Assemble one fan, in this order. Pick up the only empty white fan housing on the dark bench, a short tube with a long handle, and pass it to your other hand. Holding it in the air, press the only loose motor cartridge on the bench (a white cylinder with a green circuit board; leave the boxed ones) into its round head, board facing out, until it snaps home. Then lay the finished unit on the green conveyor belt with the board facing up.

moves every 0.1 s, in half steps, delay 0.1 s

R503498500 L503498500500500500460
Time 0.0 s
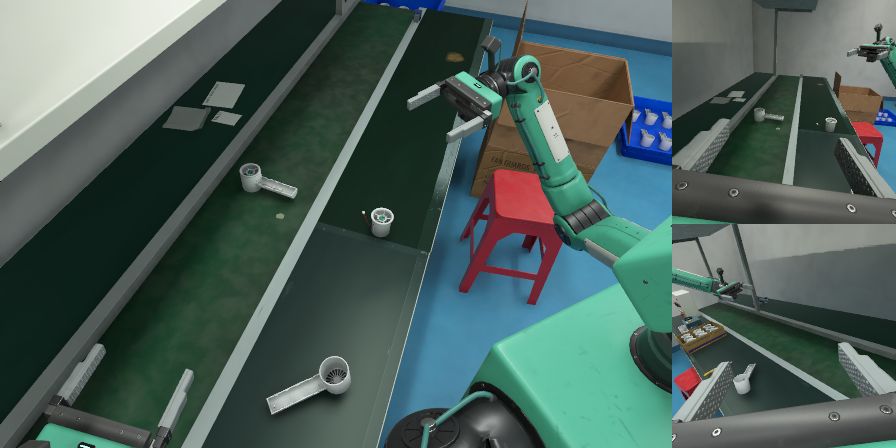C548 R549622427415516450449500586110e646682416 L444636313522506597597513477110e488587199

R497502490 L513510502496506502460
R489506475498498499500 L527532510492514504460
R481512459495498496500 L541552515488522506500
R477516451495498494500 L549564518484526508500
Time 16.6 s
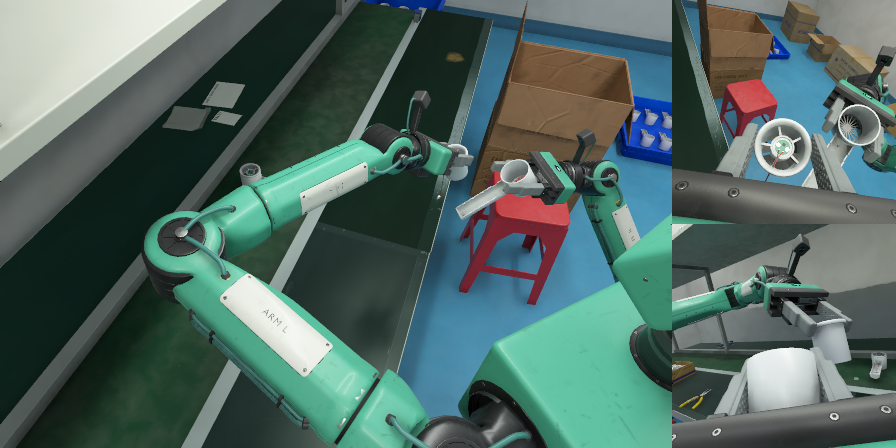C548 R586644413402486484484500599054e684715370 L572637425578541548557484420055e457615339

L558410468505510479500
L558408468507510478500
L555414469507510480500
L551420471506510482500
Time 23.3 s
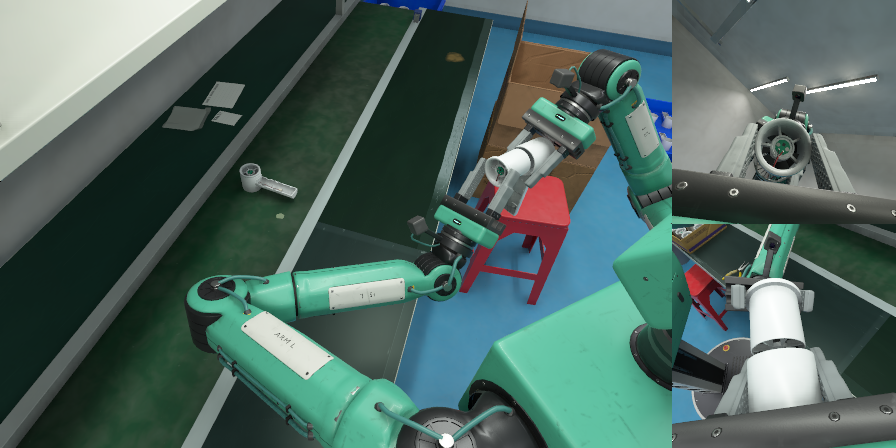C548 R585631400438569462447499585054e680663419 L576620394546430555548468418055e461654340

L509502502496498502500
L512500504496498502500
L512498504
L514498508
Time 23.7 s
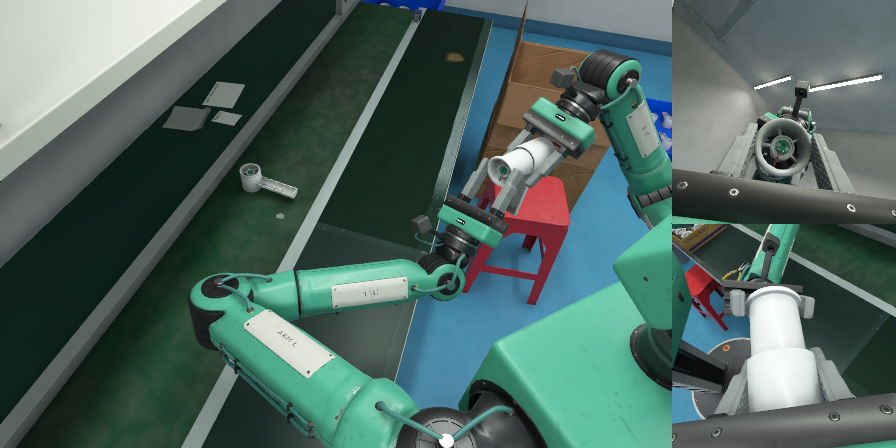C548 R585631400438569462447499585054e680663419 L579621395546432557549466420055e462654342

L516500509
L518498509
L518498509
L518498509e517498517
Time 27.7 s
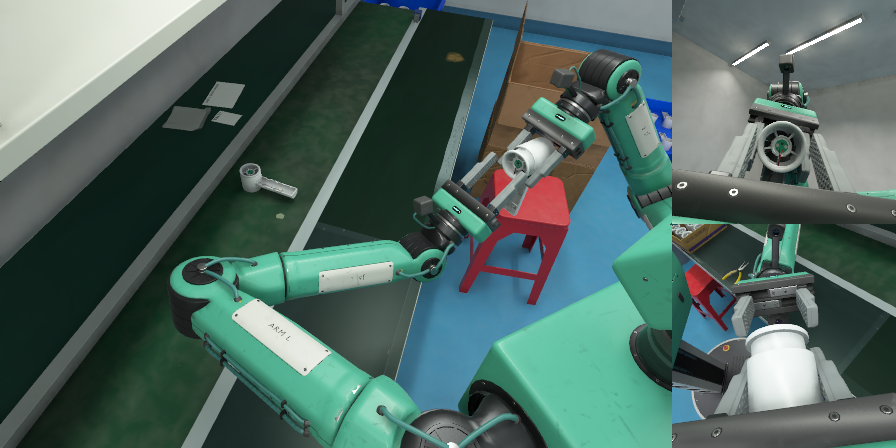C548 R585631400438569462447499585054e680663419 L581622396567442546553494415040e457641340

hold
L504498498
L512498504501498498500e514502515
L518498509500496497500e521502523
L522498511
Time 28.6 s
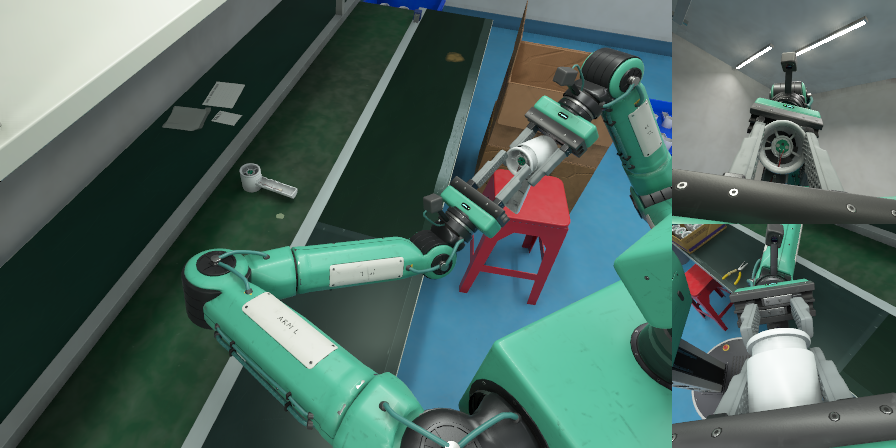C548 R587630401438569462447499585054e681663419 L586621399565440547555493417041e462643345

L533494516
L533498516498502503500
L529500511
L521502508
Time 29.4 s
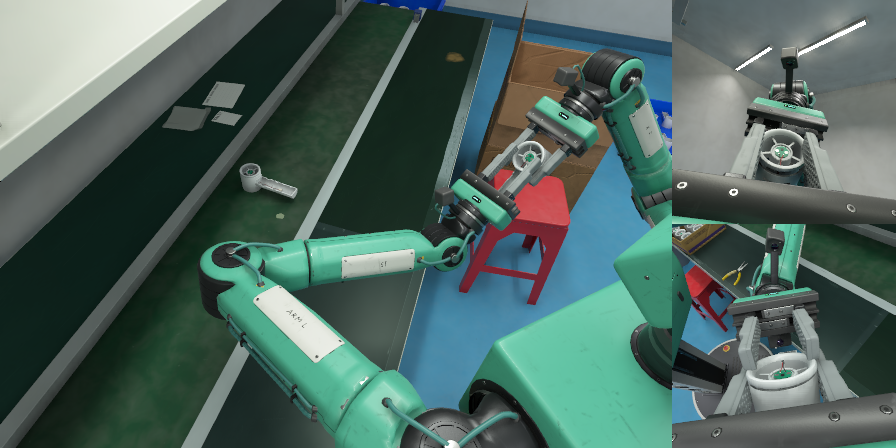C548 R587631401438568462448500585054e682663418 L590620402564439547555494417040e466643349

L507502498e500488503
L497502490e494488495
L488500486e487488488
L482498484
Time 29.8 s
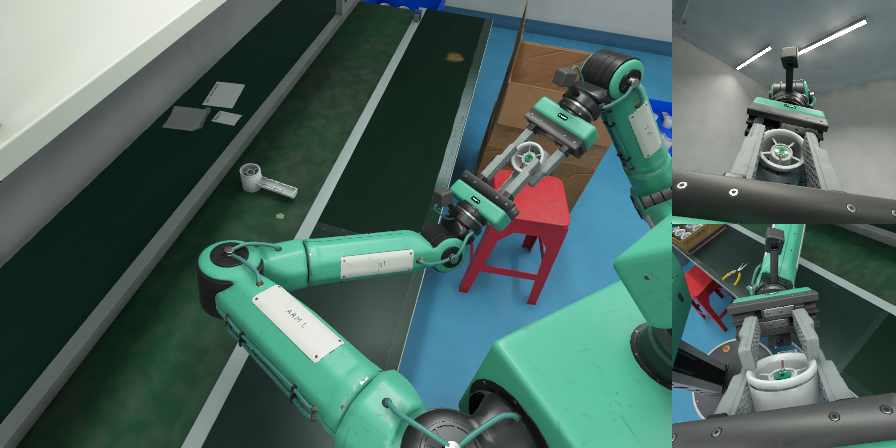C548 R586631400438569462447500585054e680663419 L589620401565440547555493417040e464642347

L474490478
R497500498 L467484478
R480506500500506503500 L460492490490500500500
R462516504498512506500 L455508504480502500500
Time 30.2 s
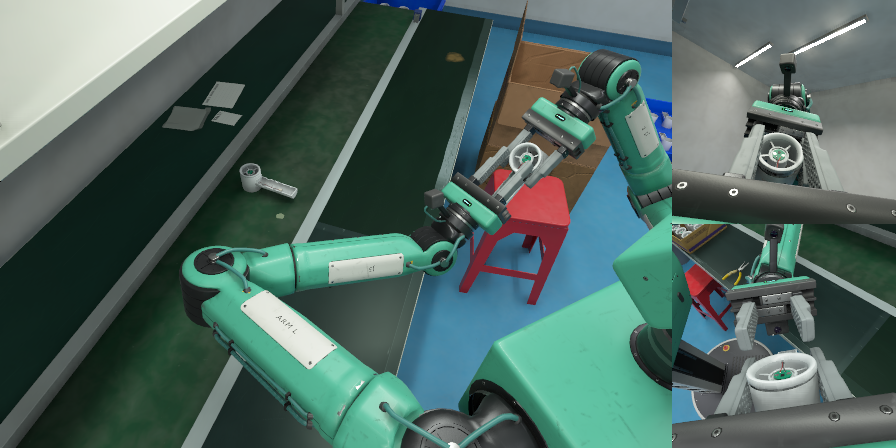C548 R585631400438569462447499585054e679664419 L583619398566441548554493416041e458640341

R448522509498516509500 L449518512474502501500e460478453
R442524512500518510500 L445522517470500503500
R436524513499518512500 L441524519468498504500
R433526513499520512500 L439526519465498504500
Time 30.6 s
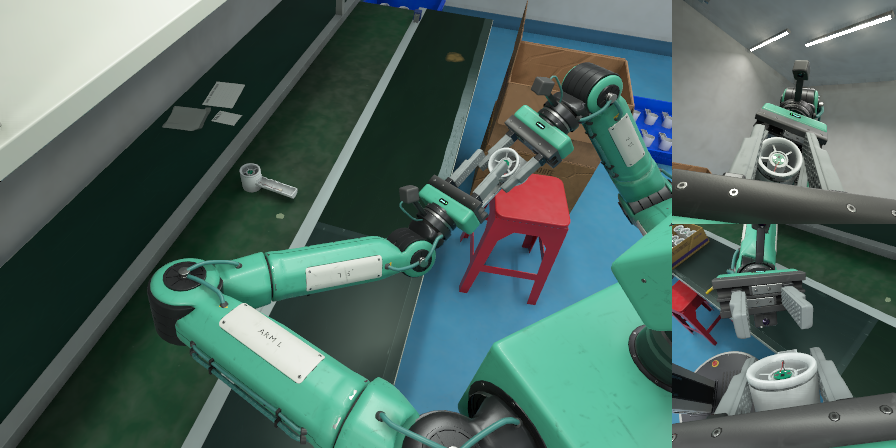C548 R573636402430564469457497590054e675669419 L572623401567453558554477419041e450635330

R431530514499522512500 L436528520464498506500
R428530514499522512500 L435528521462496507500e468458439
R427530516498522513500 L435530521463496510500e474448444
R428530517498522513500 L437532521463496513500e479450447
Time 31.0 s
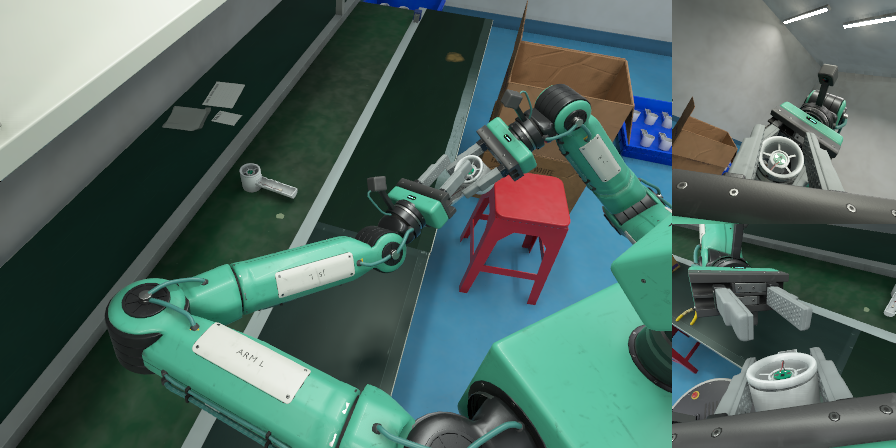C548 R558642406421557479472496596054e669676417 L558629406567474569557459429041e443627318

R427532518499524512500 L436536523462494514500e482450450
R424532519499524512500 L436536523464494516500e491440458
R427530518499524514500 L439534522465492517500e498428469
R431530516499522514500 L443534520465492517500e507420478
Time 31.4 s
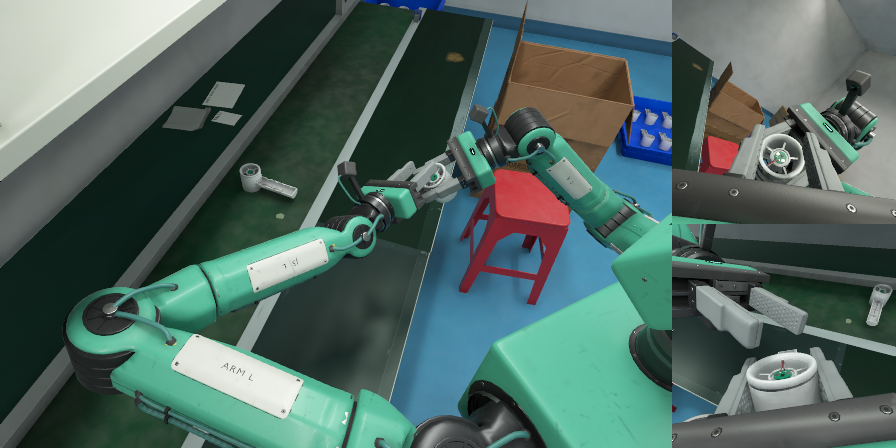C548 R542649410414550492488496599054e660684414 L545637411566500576565448444041e441615308

R434530516499522512500 L444534519467492518500e513414485
R435528517499522512500 L447534518470492518500
R438526517499520512500 L450532518473492520500
R442524515499518512500 L454532516474492518500
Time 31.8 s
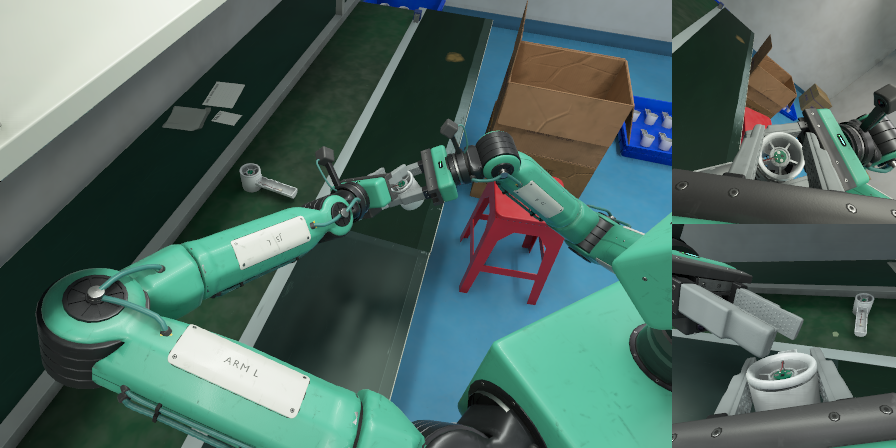C548 R528656414409542505504496600054e650691410 L533645416559525576574446460041e444597306

R449522515498518509500 L458526514477492518500
R456518512498516509500 L463524510481492516500
R475510507 L478514506489494512500
hold
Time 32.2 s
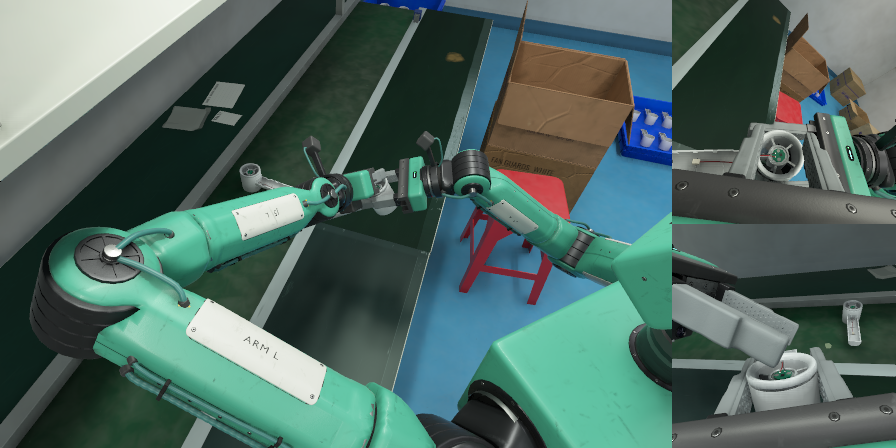C548 R517660417408536514515498599054e643696405 L523651419551543574582450472041e450585307

R503498500
hold
hold
hold
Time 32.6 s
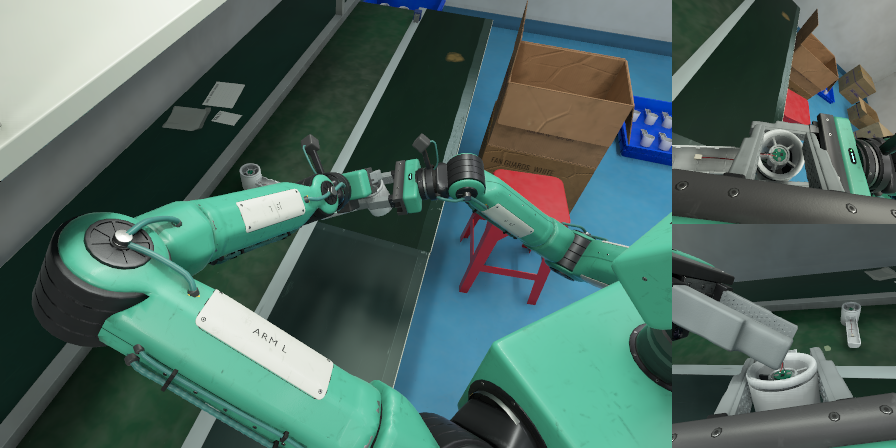C548 R517661417408536515515498599054e643696405 L523651419550544574583451473041e451584308

hold
R504498501
L503498500
hold
hold
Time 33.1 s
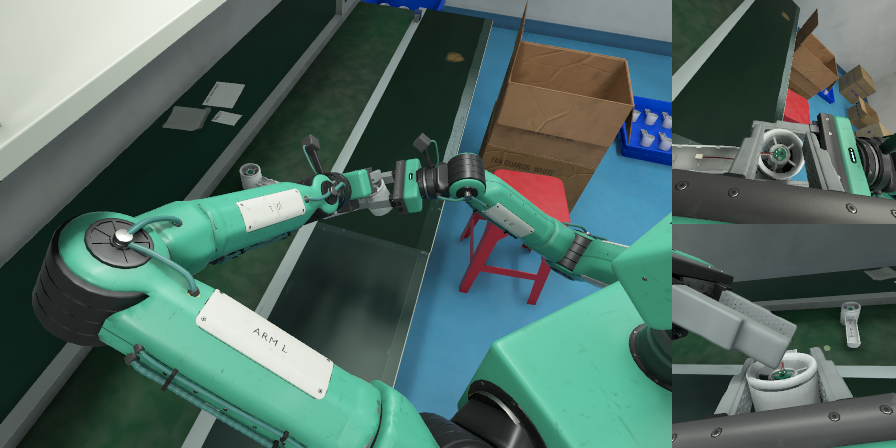C548 R517661417408536515515498599054e643696405 L523651419550544574583451473041e451584308

hold
L504498498500500500522
hold
hold
L501498498
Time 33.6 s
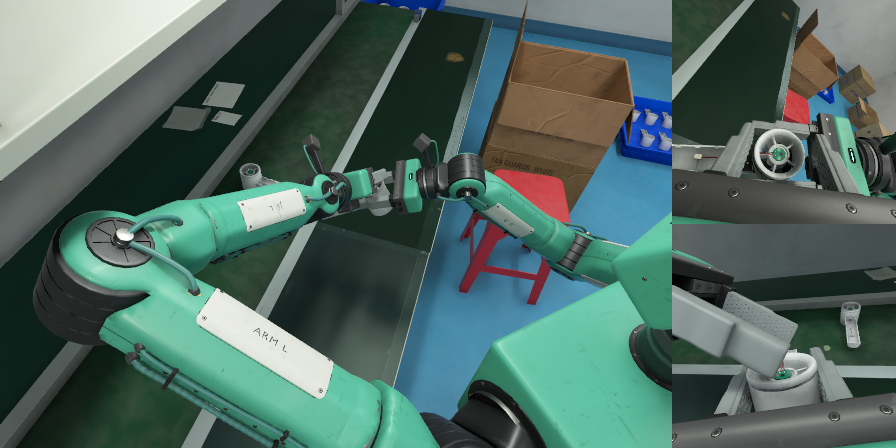C548 R517661417408536515515498599054e643696405 L524651419550544574583451473063e451584308

L503502500
R502498497500502500500 L509512502502500501500
L514520501503500502500
R503498500 L514520498
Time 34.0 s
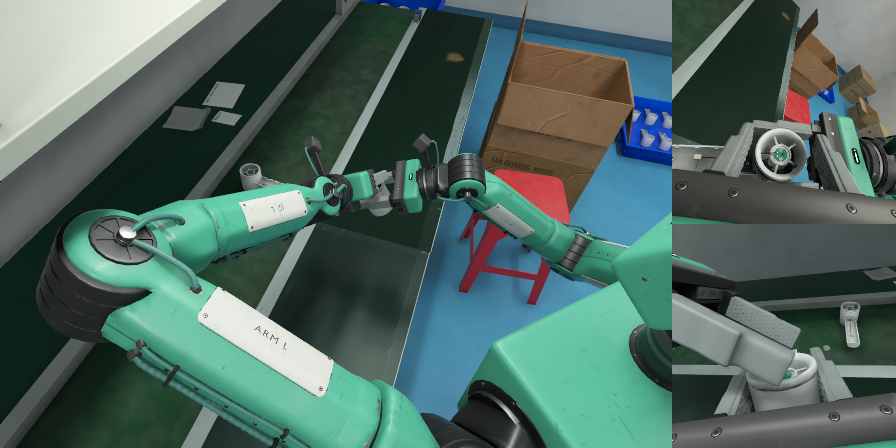C548 R517661417408536516516498599054e643697405 L525654419550544575583452473063e452584310

L510512497
hold
L504500498
hold
hold
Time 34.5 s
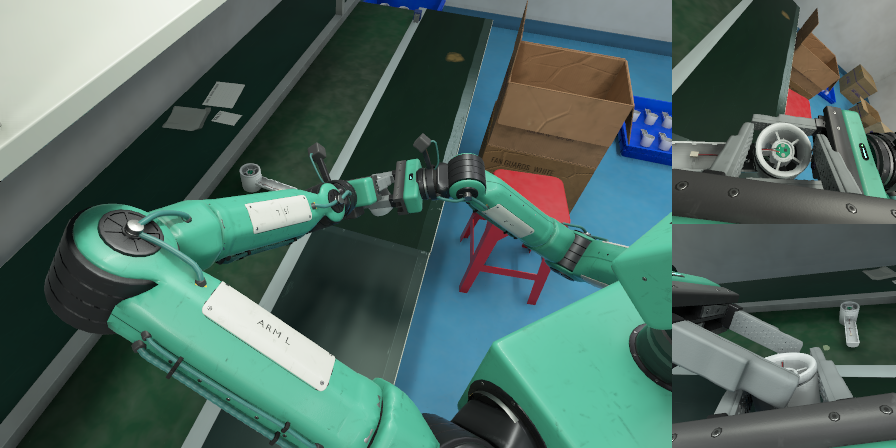C548 R517661417408536516516498599054e643697405 L526655419550544575583452473063e452585312

R501498498500500500508 L501500498500500500460
L504502498500500500460
L504500498500500500460
L504500498498500499490
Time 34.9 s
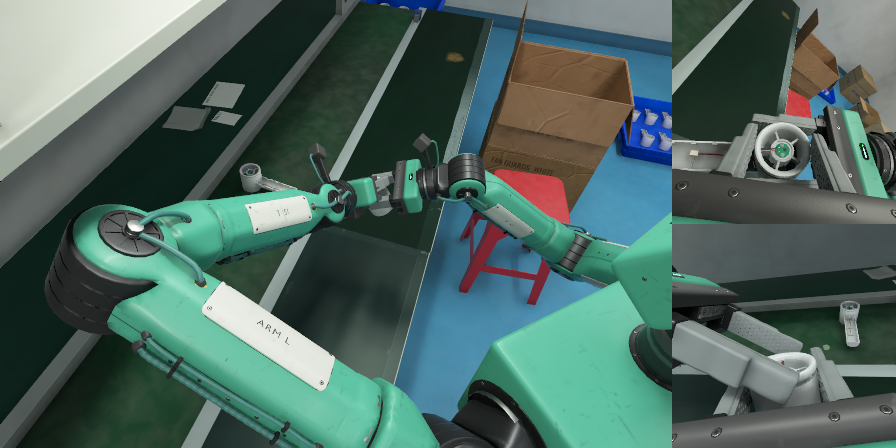C548 R517661417408536516516498599055e643697405 L526656419550544575583452473055e452585312

R504496498501500506500 L504500498498500496490
R505494496503500512500 L504500498497500490490
R507494498504500518500 L501500498497500483500
R510494497505498524500 L498500499497500478500
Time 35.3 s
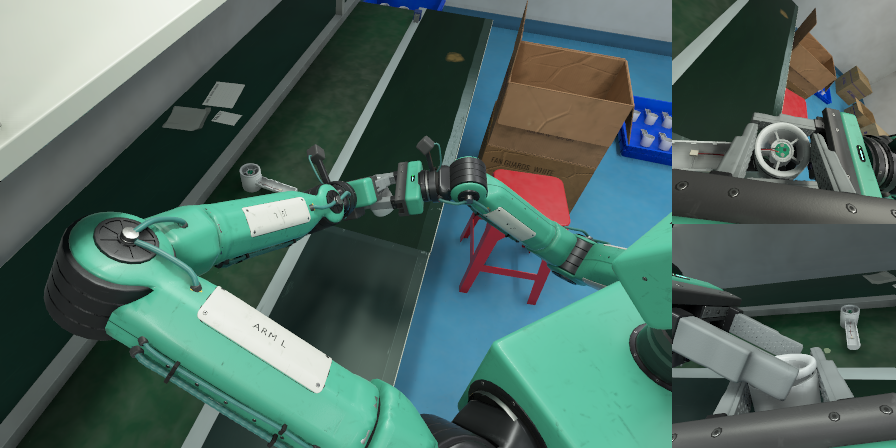C548 R518660417406529516516498599055e645699403 L527656419553541574580446473055e449591311

R510496497505498526506 L496500499496500475500
R510494497506500529500 L494498501496500472500
R507494498506500529500 L493496500497498473500
R507494498504500528500 L493496500498498476500
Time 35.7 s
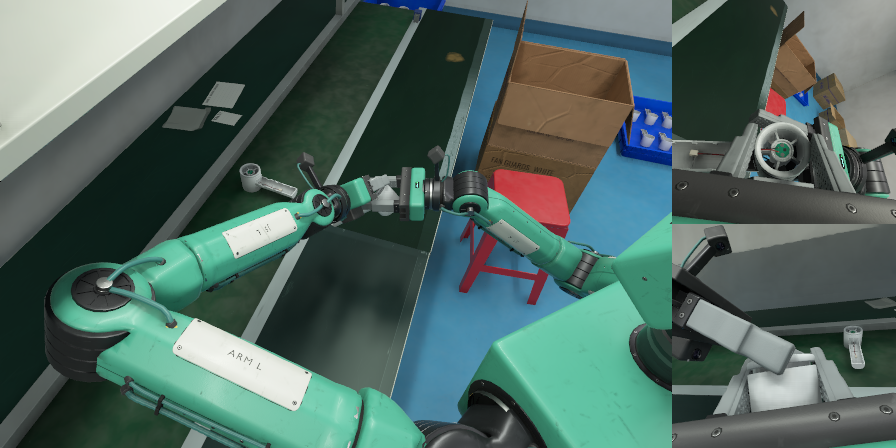C548 R518660417402511515515498599055e649706396 L527656419561533572568431475055e441608307

R506494499503500522500 L494494501498498479500
R504496498503500517500 L496496499497498483500
hold
hold
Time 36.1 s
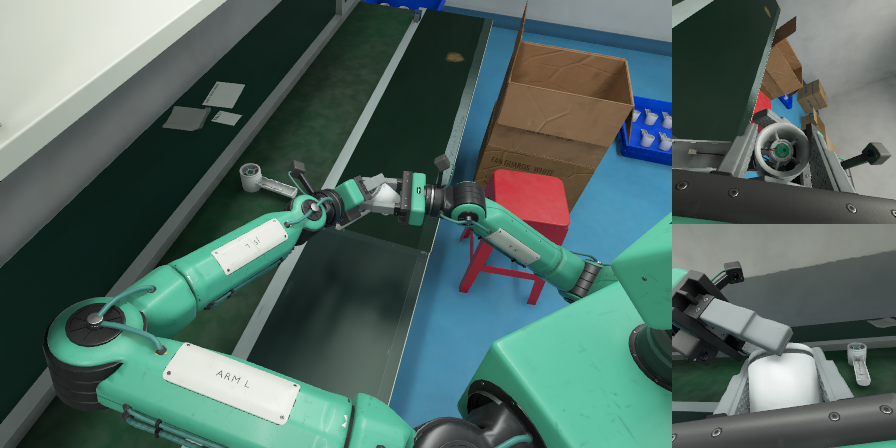C548 R518659417401500515515498599055e651708393 L526656419564528572560424476055e439617305

hold
hold
R503500500500500503490 L500496500500498497510
L500496500500498497507
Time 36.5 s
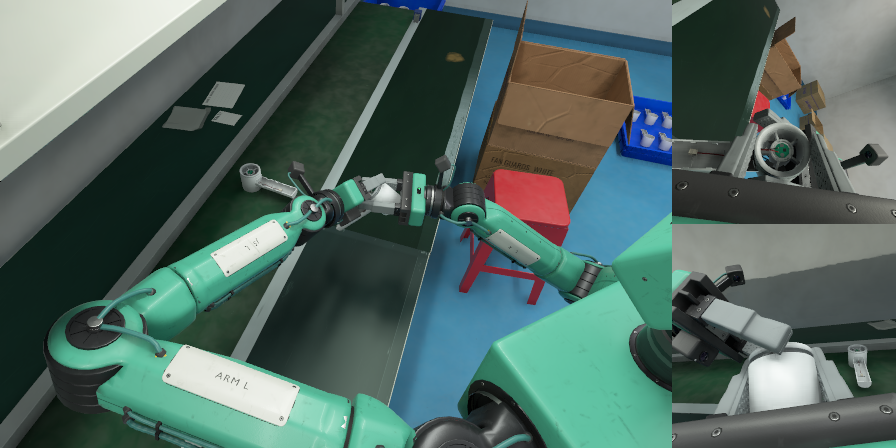C548 R518659417401499515515498599055e651708392 L526656419564527572560423476064e439618305

L501496498
hold
L501496498
L495492496502502501500
L488488496503502502500
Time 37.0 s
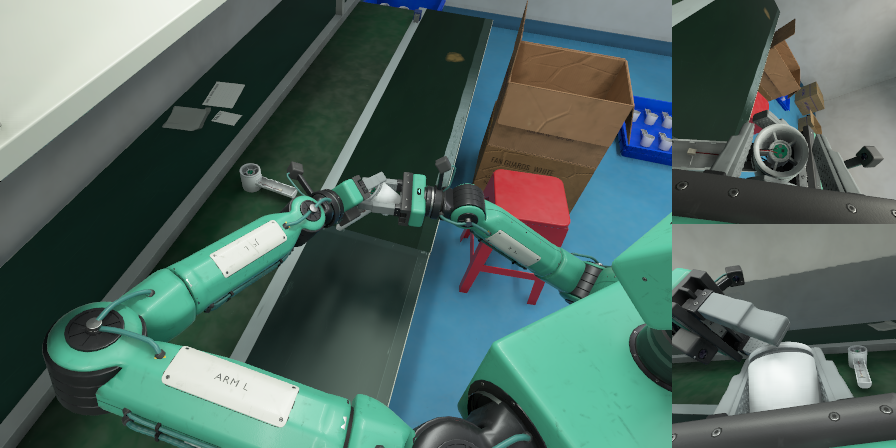C548 R519659417401498515515498599054e651709392 L526656419564527572559423477062e439618304

L486488495503500502500
L492490494503500502500
L496494495
hold
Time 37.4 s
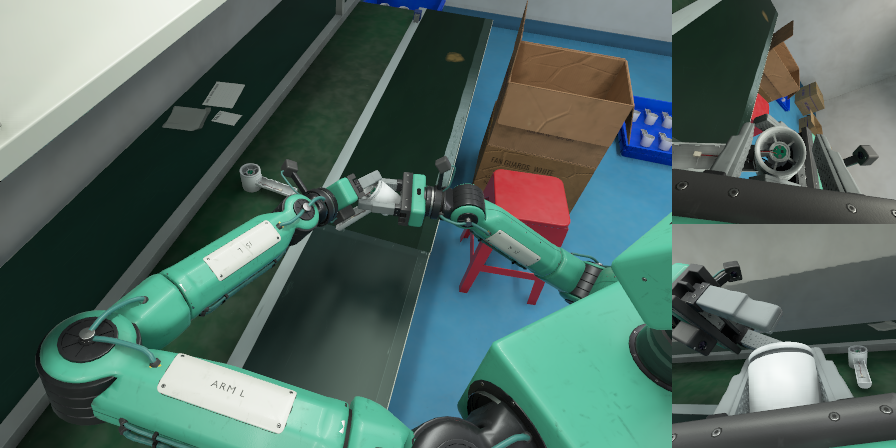C548 R519659417401498515515498599054e651709392 L523654418564526573560424474062e438619301

hold
hold
L504498498499500502478
hold
hold
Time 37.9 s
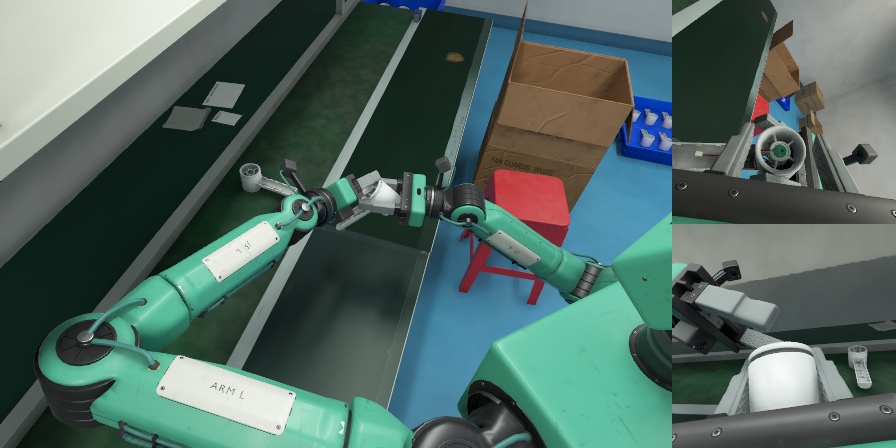C548 R518659417401498515515498599054e651709392 L523654418563527572561425475045e438618302

hold
L506500499502500501500
L511506498500500503500
L517510497499500504500
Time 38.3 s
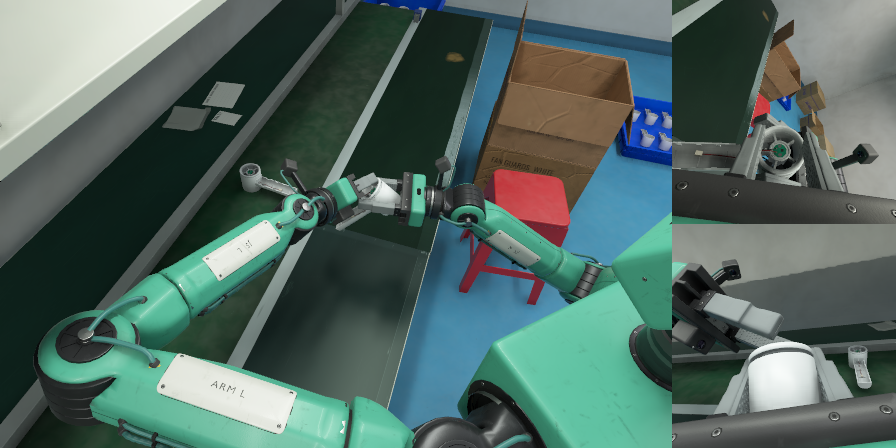C548 R518659417401498515515498599054e651709392 L523654418563527573561425475040e438617302

L520510497
L524514495
L525518496
R496490499 L528520496499502502500
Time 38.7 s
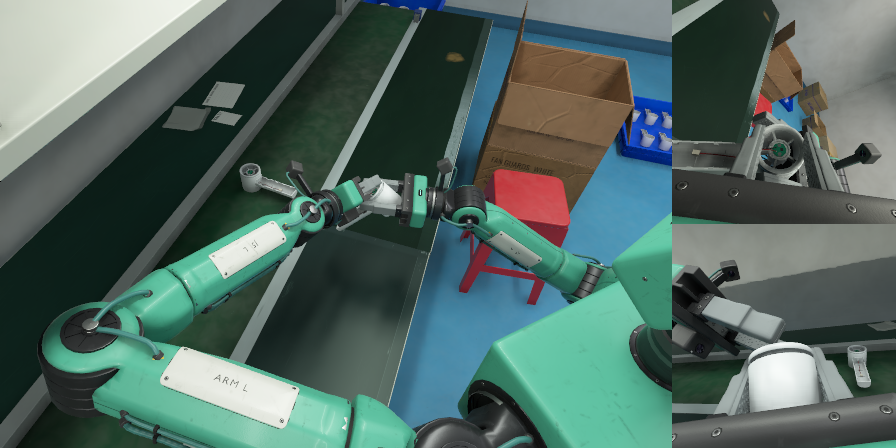C548 R520660417401498515515499599054e653709392 L525655418562527574562426475040e439616304

L534522495
L535522493
R488484496502500501500
hold
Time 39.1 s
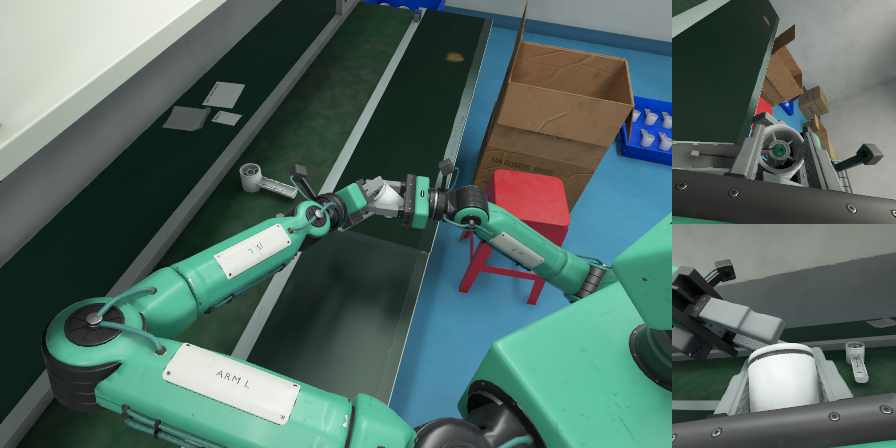C548 R521661417401499516516499599054e654709391 L526656418560526575563427475040e439616305

hold
R484480498 L526518495
L529520494
L532522494
L535524493
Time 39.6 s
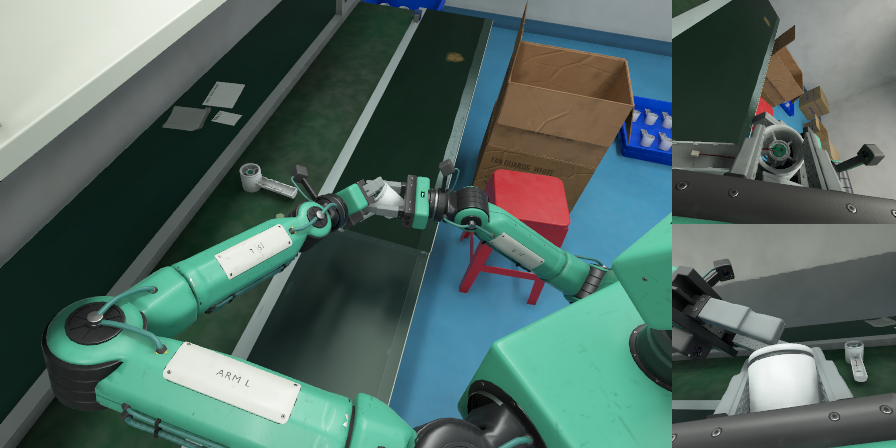C548 R521662417401499516516499599054e654709391 L526656419560526575563427475040e439616305

L538526493
L539526494
L538524493
hold
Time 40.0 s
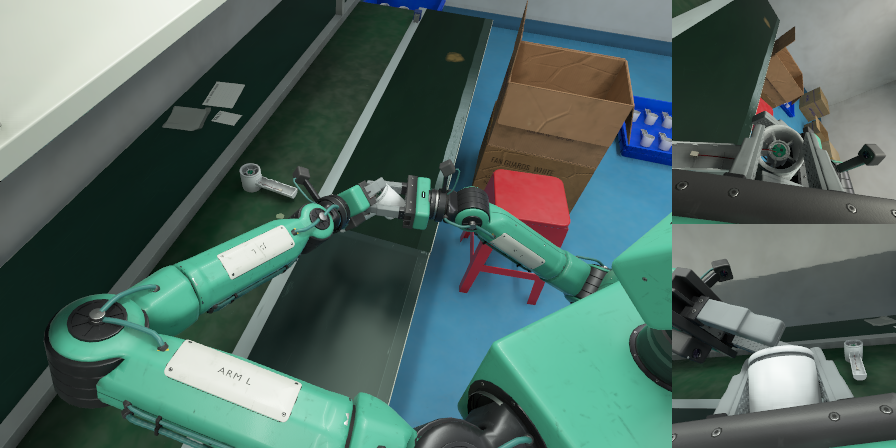C548 R521662418401499516516499599055e654710391 L527657419560526576564427475040e440615306

hold
L535526489
L538530488
L541532488
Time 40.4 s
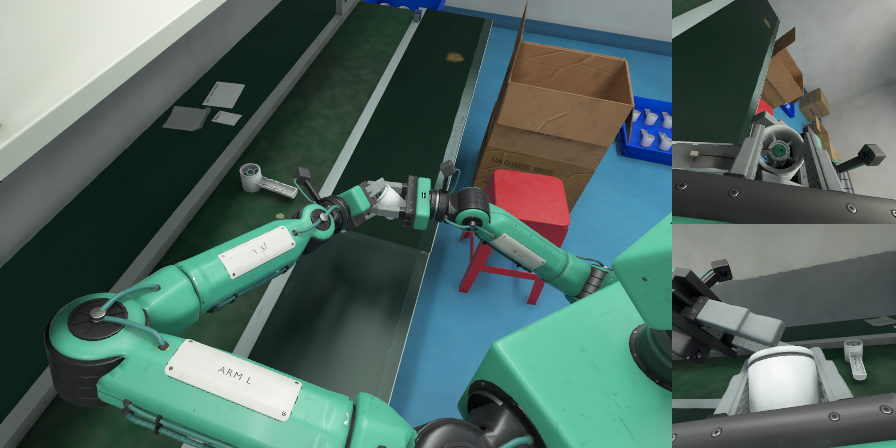C548 R522662417401499516516499599054e655710391 L528657418559526576564427475040e440616306

L543532489
hold
hold
hold
L542532486
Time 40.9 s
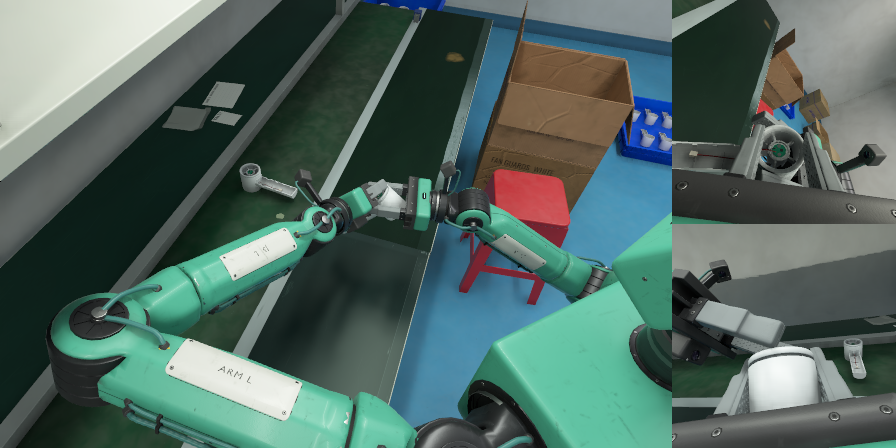C548 R522663417401500516516499599054e655710390 L528658418559525577564427475040e440616306

L545534486
L547536487
L547536487
L547534487
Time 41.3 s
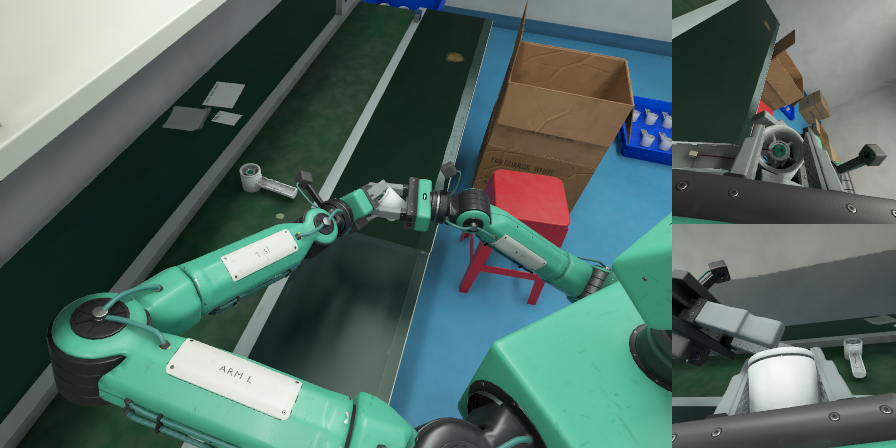C548 R522663417401500516516499599054e656710390 L528658418558525577564427475040e440616306

hold
hold
L546534484
L546536482
L547534483
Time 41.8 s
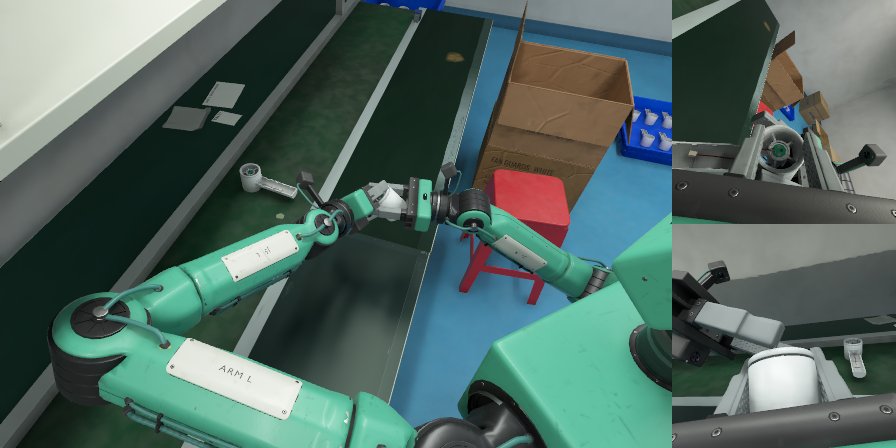C548 R522663417401500516516499599054e656710390 L528658418558524578564427475040e440616306

L548532486
L550530489
L550532492
L548536493
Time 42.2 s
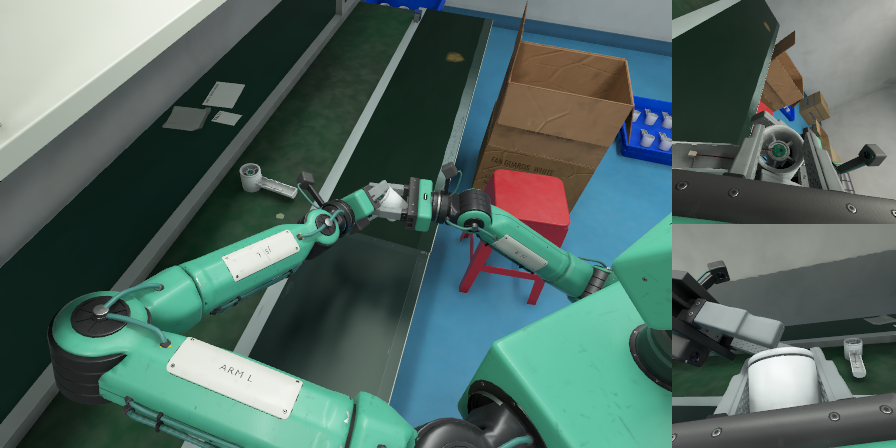C548 R523663417401499516516499599054e656710390 L529658418558525578564427475041e440616307

L546538492
L544538488
L543538485
L546536484
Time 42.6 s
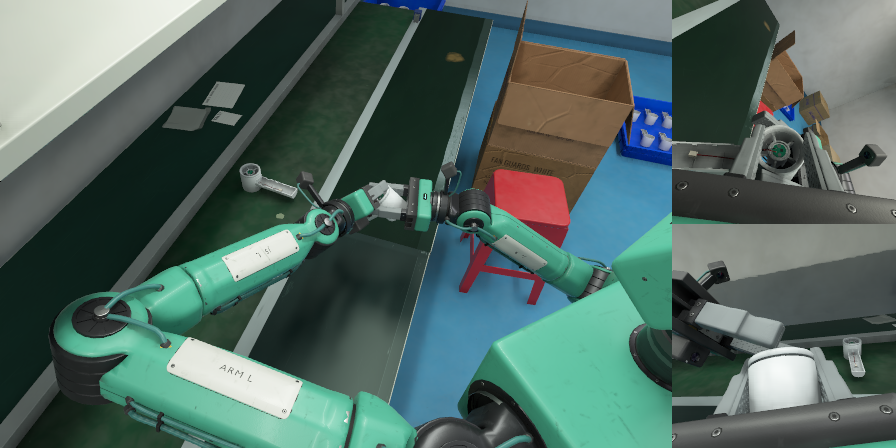C548 R522663417401500517517499599054e656710390 L528659418558524578564427475040e440617307

L549534487
L549534487
hold
hold
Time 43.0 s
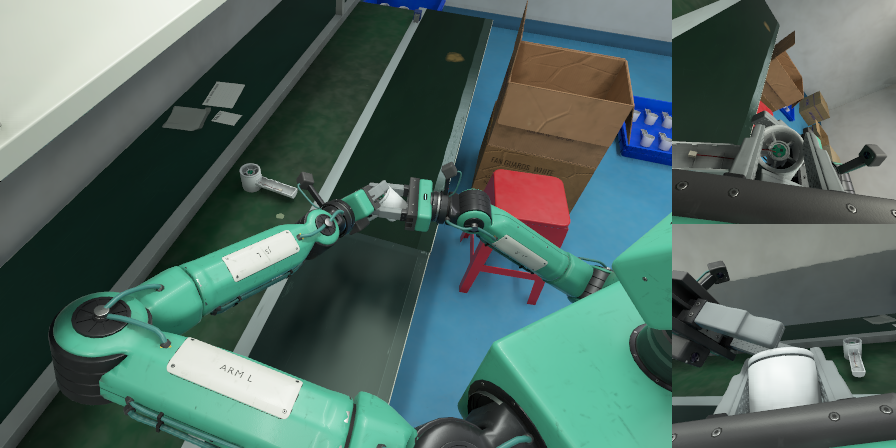C548 R522663417401500516516499599054e656710390 L529658418558524578564427475040e440616307

L537526487
L525518489
L516510492
L508506493
L502500494
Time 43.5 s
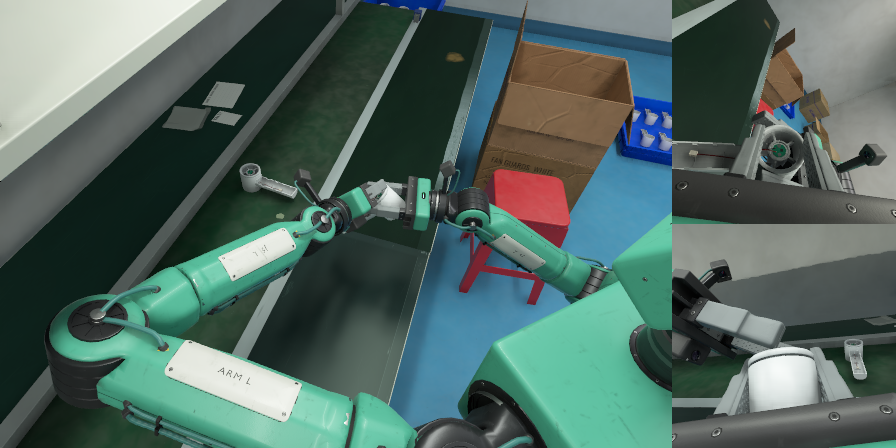C548 R521662417401500516516499599054e653709391 L527657418560526576564427475040e439616305

L494496495
L490492497
L488490499
L491494498
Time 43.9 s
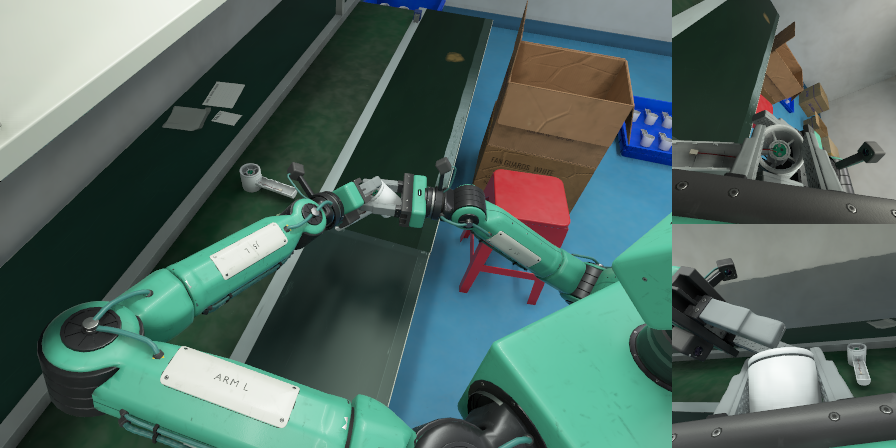C548 R519660417401499515515498599054e651709392 L524655418562528573563426474039e439616303

hold
hold
hold
L503498500500500500523
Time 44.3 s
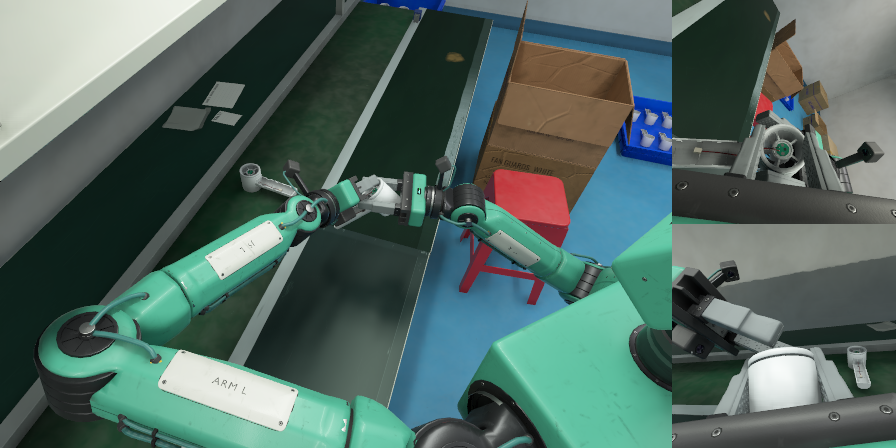C548 R519659417401498515515498599054e651709392 L523655418563528573562426475040e438616302

hold
hold
hold
L507500498502502501500
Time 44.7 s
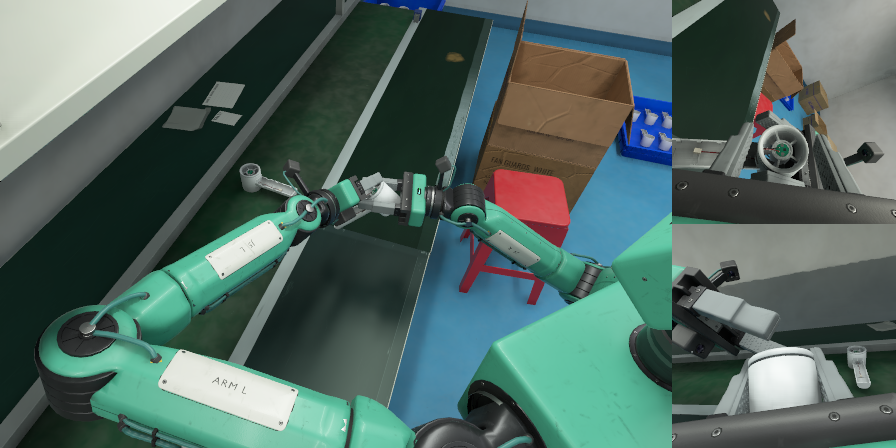C548 R519659417401498515515498599054e651709392 L523655418563528573562426475063e438616302

L516506502504504505500
L522510504504504508500
L521508505505504506500
L516504502
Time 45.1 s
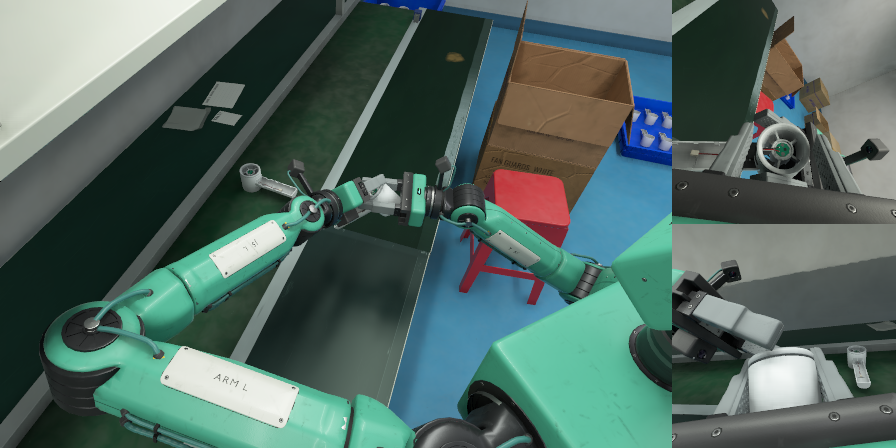C548 R519659417401498515516498599054e651709392 L526656419563529572564429471063e439617305

hold
L502498497500500503500
hold
L503498500500500500500
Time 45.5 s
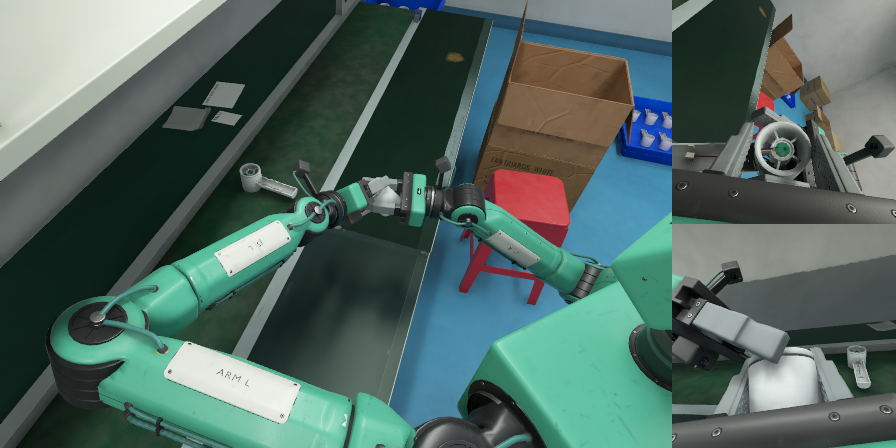C548 R519659417401498515515498599054e651709392 L527657419563529572565430470063e439616306

hold
hold
R501498498500500500508 L501496498500500500460
L502496497500500500460
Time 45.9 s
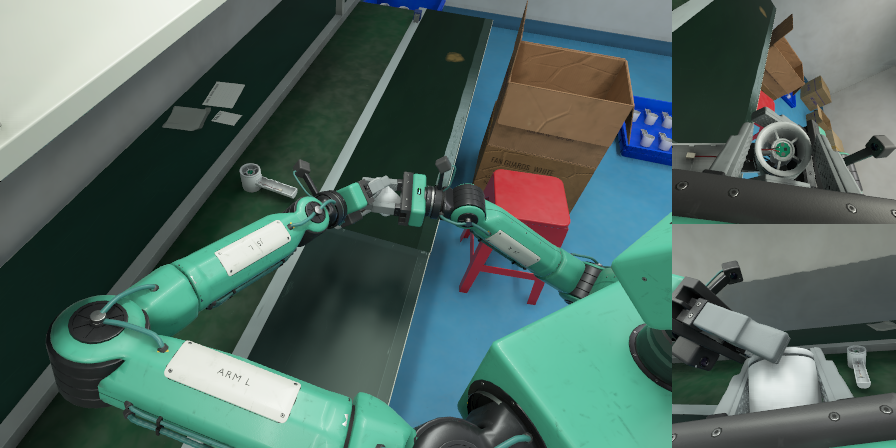C548 R519659417401498515515498599054e651709392 L527657419564528572565430470061e439617306

L501498498500500500460
L503498500500500500490
R503500500500500503500 L503498500500500500490
R502504497502500504500 L504498498500500500490
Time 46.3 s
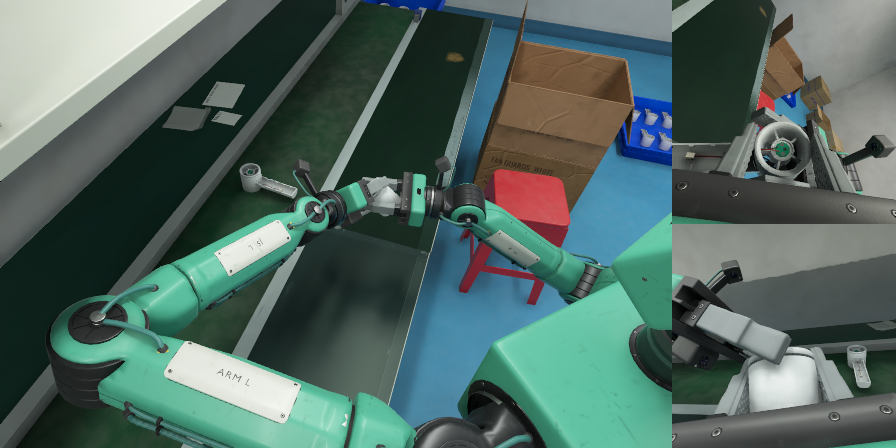C548 R519659417401498515516498599055e651709392 L527657419564529572565430470056e439617306

R501508498502500507500
R501512498503500510500
R501514498501500508500
R501514498500500507500
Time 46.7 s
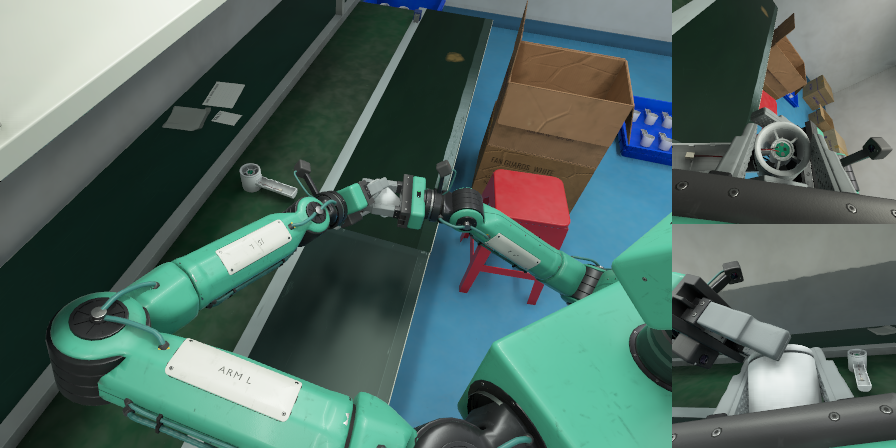C548 R519660417401493515516498599055e652710390 L527658419563530572566431471056e440616306

hold
hold
R500508497500498500500
hold
